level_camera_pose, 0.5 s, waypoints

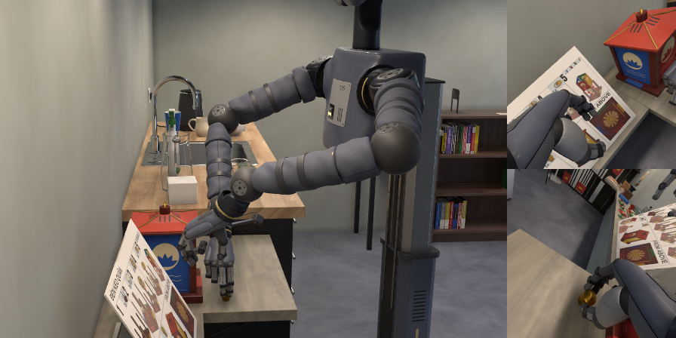R -63 706 1585, 1 100 -7, 4 -7 -100, 20, tips 15 29 124, 24 64 125, 7 65 125, -10 41 60, -21 39 54. L -99 531 1352, 3 99 13, 97 0 -26, 44, tips 15 -17 124, 23 -76 126, 6 -77 126, -10 -40 66, -22 -39 59. Base. Camera 735, 0 23 97, 100 -1 0
R484677646501600493504493400020t500500500i500500500m500500500r500500500l500500500 L475633588503599513597500474044t500500500i500500500m500500500r500500500l500500500 B500500500

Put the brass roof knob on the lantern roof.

R484661646501600493504493400006t502516495i499492498m500490497r500502496l500501498 Lr500499499
